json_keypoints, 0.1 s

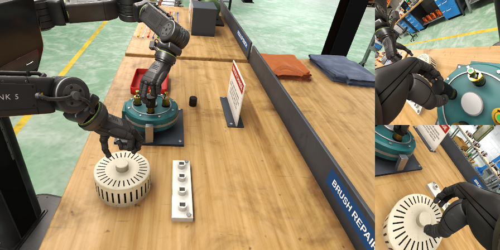R 507 -174 998, 0 0 -100, 82 58 0, 46, tips 12 10 104, 20 68 105, 6 69 105, -9 33 56, -18 32 50. L 507 68 1015, 0 0 -100, 39 92 0, 25, tips 12 -20 104, 20 -58 105, 5 -58 105, -8 -36 47, -18 -35 43. Base. Camera 731 -655 1435, -12 82 -56, 98 19 7
{"right": {"points": [507.5, -173.8, 1118.2, 480.2, -192.5, 998.3, 533.6, -154.6, 998.1], "thumb": [12.3, 10.4, 104.3], "index": [20.3, 68.1, 105.3], "middle": [5.7, 68.9, 104.7], "ring": [-8.5, 33.4, 55.6], "little": [-18.2, 32.4, 49.5]}, "left": {"points": [506.7, 67.3, 1134.7, 515.6, 88.4, 1014.8, 498.1, 46.6, 1014.7], "thumb": [12.2, -20.0, 104.2], "index": [20.5, -57.9, 105.4], "middle": [4.5, -58.1, 105.1], "ring": [-8.1, -35.6, 46.8], "little": [-18.1, -34.7, 42.6]}, "base": [0.0, 0.0, 0.000]}

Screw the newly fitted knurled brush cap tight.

{"right": {"points": [506.7, -173.2, 1118.8, 479.5, -192.0, 998.9, 532.9, -154.1, 998.7], "thumb": [12.3, 10.3, 104.3], "index": [20.3, 68.3, 105.3], "middle": [5.7, 69.0, 104.7], "ring": [-8.6, 33.3, 55.6], "little": [-18.0, 32.4, 49.3]}, "left": {"points": [506.2, 67.3, 1134.1, 506.5, 91.6, 1014.2, 505.6, 43.8, 1014.0], "thumb": [12.1, -19.3, 104.2], "index": [20.4, -60.4, 105.4], "middle": [4.5, -60.7, 105.1], "ring": [-9.0, -35.4, 46.9], "little": [-17.5, -33.9, 43.3]}, "base": [-0.1, 0.0, 0.000]}
